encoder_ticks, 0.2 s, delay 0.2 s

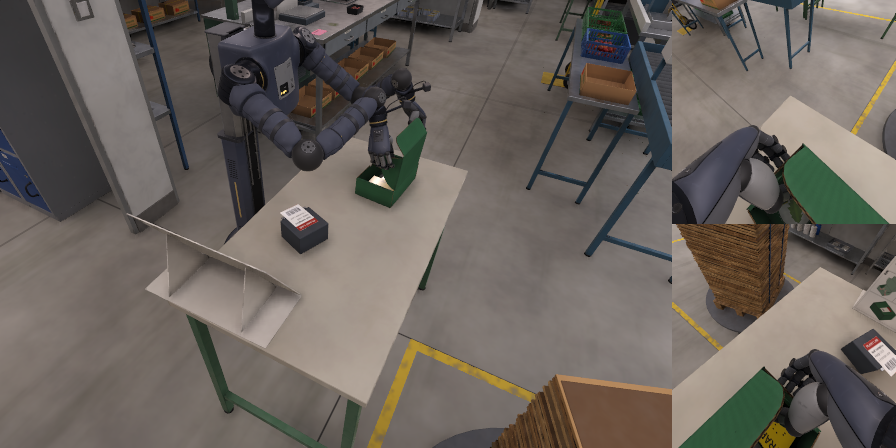R joints 67 21 -67 100 46 -112 152, 563 -66 992, 28 40 -87, 19 -91 -36, 25, tips 15 26 124, 22 67 124, 3 65 125, -12 63 121, -28 66 109. L joints 47 18 -31 99 23 -112 100, 599 137 992, 13 -47 -87, -50 -79 36, 27, tips 15 -25 124, 21 -67 125, 4 -66 125, -13 -65 121, -28 -65 110. Torso joints 721. Base. Camera 783 -1200 1721, -25 69 -68, 92 38 4
2814,2288,1290,3191,2566,768,3775,25,15,26,124,22,67,124,3,65,125,-12,63,121,-28,66,109,2580,2248,1691,3176,2307,775,3183,27,15,-25,124,21,-67,125,4,-66,125,-13,-65,121,-28,-65,110,721,0,0,2048

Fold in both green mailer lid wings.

2841,2327,1242,3216,2543,800,3634,31,15,24,125,21,70,125,4,69,125,-12,70,121,-28,71,109,2592,2298,1657,3180,2319,841,3055,30,14,-25,124,21,-70,126,5,-68,125,-12,-70,121,-27,-72,109,721,0,0,2048
